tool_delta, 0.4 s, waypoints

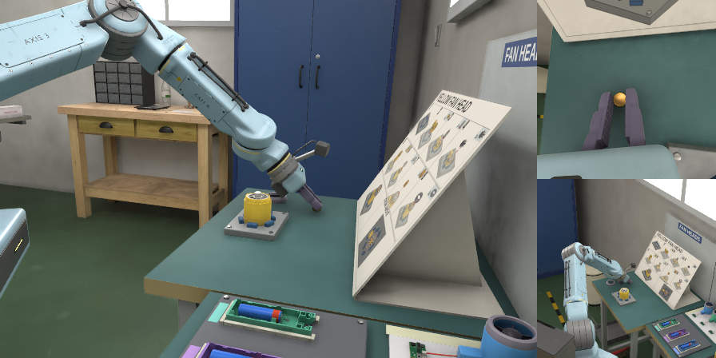R 109 276 811, 70 71 -4, -6 1 -100, 17. Base. Camera 298, 1 27 96, 100 -3 0

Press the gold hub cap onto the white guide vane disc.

R535531412507499493492 B500500500
